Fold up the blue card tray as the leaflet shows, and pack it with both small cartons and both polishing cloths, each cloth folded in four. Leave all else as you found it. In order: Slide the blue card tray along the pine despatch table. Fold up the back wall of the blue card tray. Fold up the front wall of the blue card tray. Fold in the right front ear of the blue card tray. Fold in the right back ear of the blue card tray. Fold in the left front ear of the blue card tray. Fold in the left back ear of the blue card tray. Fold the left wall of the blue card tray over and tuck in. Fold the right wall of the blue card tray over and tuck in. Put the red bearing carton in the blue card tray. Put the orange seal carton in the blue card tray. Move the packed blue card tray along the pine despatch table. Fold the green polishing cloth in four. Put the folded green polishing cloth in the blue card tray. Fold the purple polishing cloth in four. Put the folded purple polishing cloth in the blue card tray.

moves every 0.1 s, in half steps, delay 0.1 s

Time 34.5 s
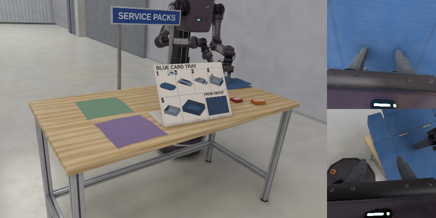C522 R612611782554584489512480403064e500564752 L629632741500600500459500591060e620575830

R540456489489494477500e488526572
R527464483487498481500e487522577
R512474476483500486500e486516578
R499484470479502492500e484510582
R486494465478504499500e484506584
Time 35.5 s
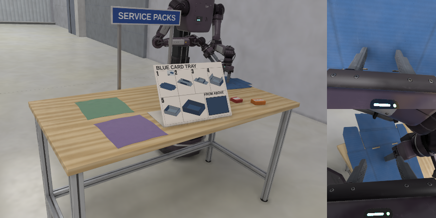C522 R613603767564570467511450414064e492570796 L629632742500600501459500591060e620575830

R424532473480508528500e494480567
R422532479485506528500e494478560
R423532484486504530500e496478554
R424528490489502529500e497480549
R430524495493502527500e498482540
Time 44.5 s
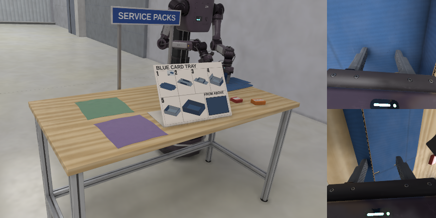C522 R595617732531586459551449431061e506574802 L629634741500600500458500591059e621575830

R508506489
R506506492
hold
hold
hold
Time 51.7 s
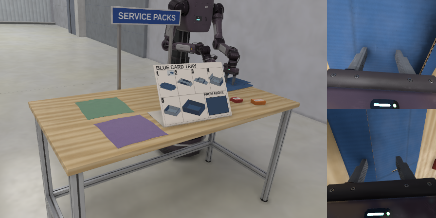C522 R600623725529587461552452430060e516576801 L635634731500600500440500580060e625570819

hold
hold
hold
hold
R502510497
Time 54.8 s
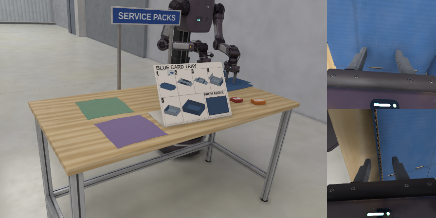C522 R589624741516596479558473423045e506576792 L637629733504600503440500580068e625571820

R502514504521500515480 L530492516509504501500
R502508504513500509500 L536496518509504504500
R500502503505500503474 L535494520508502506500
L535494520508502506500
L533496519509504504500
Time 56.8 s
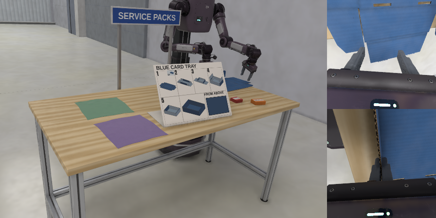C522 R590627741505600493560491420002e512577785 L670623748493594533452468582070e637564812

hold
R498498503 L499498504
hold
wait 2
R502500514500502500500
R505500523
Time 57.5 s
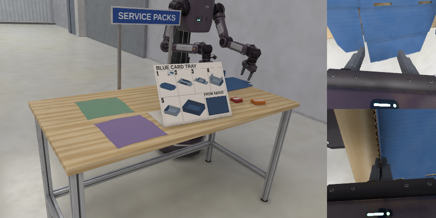C522 R589627741505600493559491420002e511577785 L670623749493594533452468582070e637564812

R508498530500502500500
R509498536500502500500
R509498539500504500500
R510498541
R513498544500504500500
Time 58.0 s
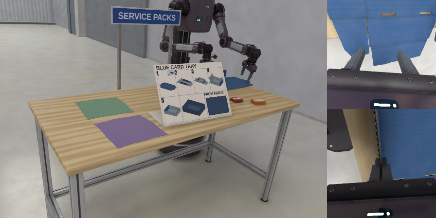C522 R592627751505600492556491418002e509576781 L670623749493594533452468582070e637564812

R513500544
R514500546502504501500
R512498548502504501500
R511498547500504500500e517500480
R512498545500504500500e519500480
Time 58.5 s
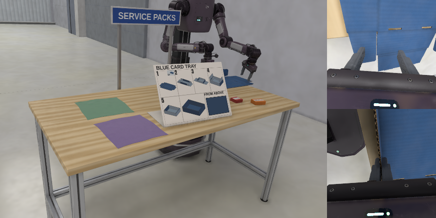C522 R596627763505600492553491415002e511576775 L670623749493594533452468582070e637564812

R513498544500504500500e518502486
R511498543500504500500e517502490
R509498539e517502493
R509498536502502501500e521502495
R507500532e518502496
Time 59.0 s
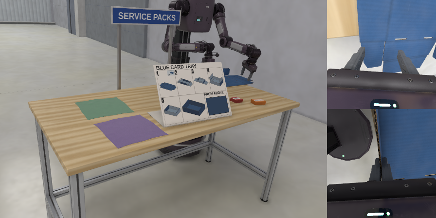C522 R599627773504600492549491414002e514575771 L670623749493594533452468582070e637564812

R507500525500502500500
R502498514
R499498504
hold
hold
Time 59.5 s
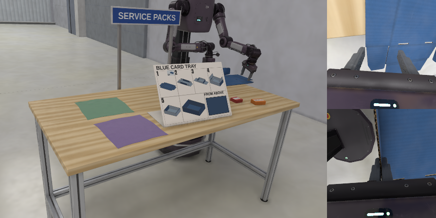C522 R601627778504600492548491413002e517576770 L670623749493594533452468582070e637564812

R499498502500500500518
hold
hold
hold
R499500502
hold
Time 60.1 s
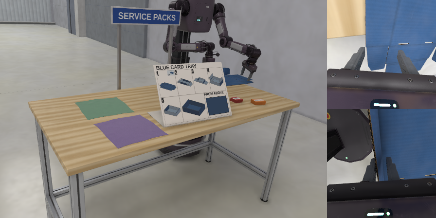C522 R601627778504600492548491413020e517576770 L670623749493594533452468582070e637564812

R499496502500500500525
R499488502
R498478503500500500518
R498466503
R498460503500500500508
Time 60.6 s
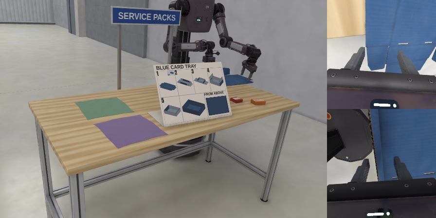C522 R601624778504600492548491413052e517575768 L670623749493594533452468582070e637564812

R497458505
R498464499502500501500
R504478483506500502500
R510488475509500504500e514506515 L498502503
R511492474510500507500 L498512503
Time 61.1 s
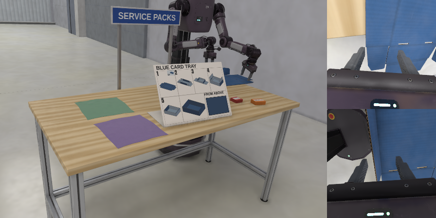C522 R601615776503600495548495412060e519573761 L670623749493594533452468582070e637564812

R514494470508500506500 L496520502
R516502467 L497520500
R517506463 L496520502
R518508461 L496520502
R516512467 L496518502
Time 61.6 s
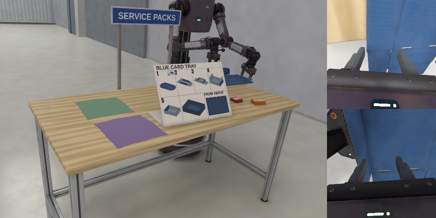C522 R606615766500600500548501412060e524575765 L669629749493594533452468582070e638564812

R509524480 L496516502
R505532489 L496514502
R503534492 L498512503
R502534494 L498512503
R500534497 L497512505
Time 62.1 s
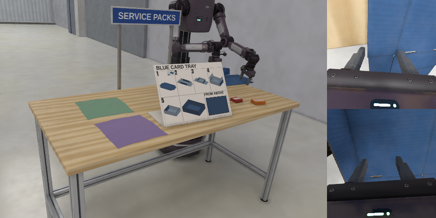C522 R609624761500600500548501412060e527577774 L669634749493594533452468582070e639563812

R500534500 L495510507
R499534502 L493504510
R499532502 L493500510
R499526502 L495498507
R497522500
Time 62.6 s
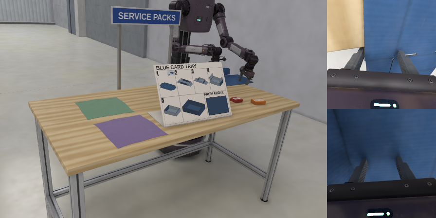C522 R609633761500600500548501412060e528578781 L668636751493594533452468582070e638564813

R499520502
R497524500
R497526500
hold
hold
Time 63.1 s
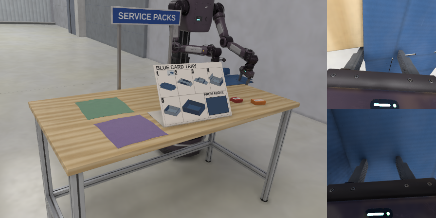C522 R609634761500600500548500412060e528578784 L668635751493594533452468582070e639564813

L499500502
hold
L499496502500500500500
L499494502498500499500
L499492502
L498490503498500499500
L498488503
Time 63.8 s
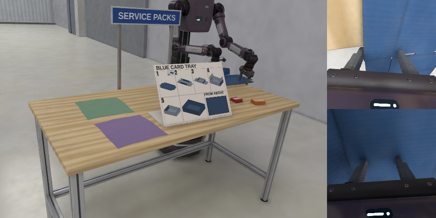C522 R609634761500600500548500412060e528578783 L668634751494595532452470582071e638565814

L499488504498500499500
L499486504497500498500
L498484506497500498500
L498482506497500498500
L495482507497500498500
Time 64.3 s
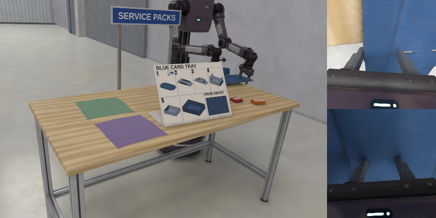C522 R609634761500600500548500412060e528578783 L668631751496596529451473583071e636567817

L495482507497500498500
L496482509497500498500
L496482509496500499500
L495484511496502499500
L495484511497502498500
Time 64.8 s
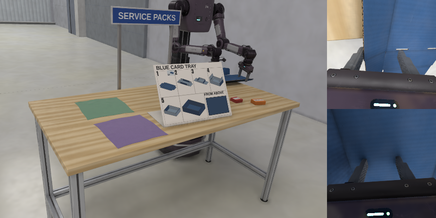C522 R609634761500600500548500412060e528578783 L667627753498597525451477584071e632570821

L493486510497500498500
L495492507
L498496503
hold
hold
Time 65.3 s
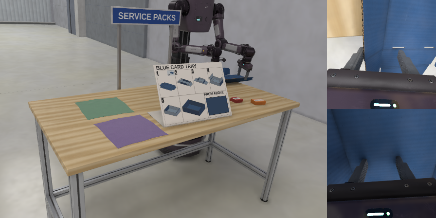C522 R609634761500600500548500412060e528578783 L666625755499597523451480585071e631571823

L491490509498500499500
L485484514497500498500
L481484516495502497500
L482486514495502497500
L482488514497500498500
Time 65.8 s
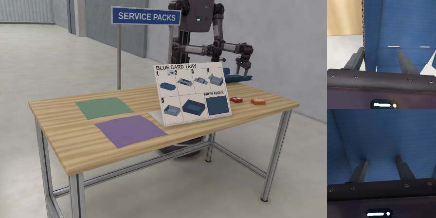C522 R609634761500600500548500412060e528578783 L663622757501598519451484586071e628573827

L481488513497500498500
L482490514496502499500
L482492514496502499500
L482494514
L480496515
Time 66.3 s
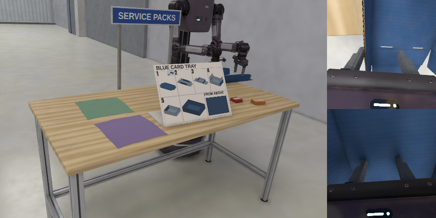C522 R609634761500600500548500412060e529578783 L659619761504599515451489586071e622576833

L480498515
L478500517502500501500
L478504517
L478506517503500502500
L481508516
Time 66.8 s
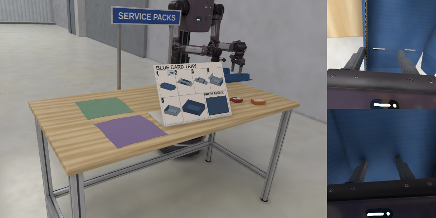C522 R609634761500600500548500412060e529578783 L655619765504599515450489586071e619577837

L480510515
L480512515503502502500
L481512516
L486514517
L490518517
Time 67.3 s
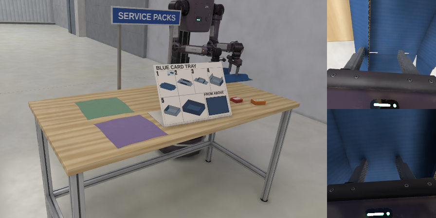C522 R609634761500600500548500412060e529578783 L650621769503599516451488586070e616577841

L493520517503500502500
L492520514
L494526515505500503500
L493530517
hold
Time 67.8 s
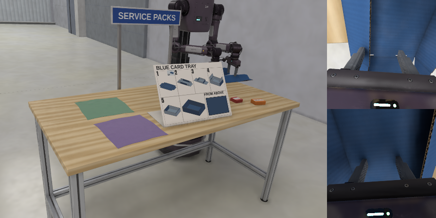C522 R609634761500600500548500412060e529578783 L649624771503599515451488586071e616578844

hold
hold
hold
L496520509
hold
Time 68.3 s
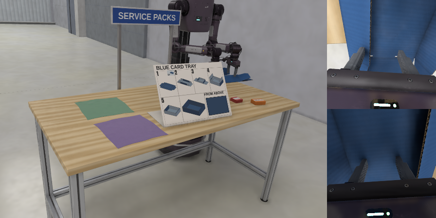C522 R609634761500600500548500412060e529578783 L648625772503599515450489586070e616578845

hold
hold
hold
hold
hold
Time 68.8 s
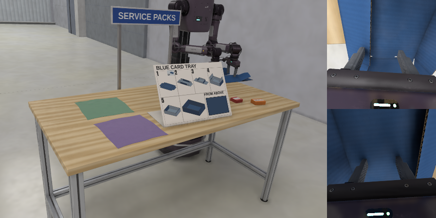C522 R609634761500600500548500412060e529578783 L648625772503599515450488586070e616578845

hold
L500504503504500501500
L504494498502500501500
L509486491502502501500
L512482484500502500500
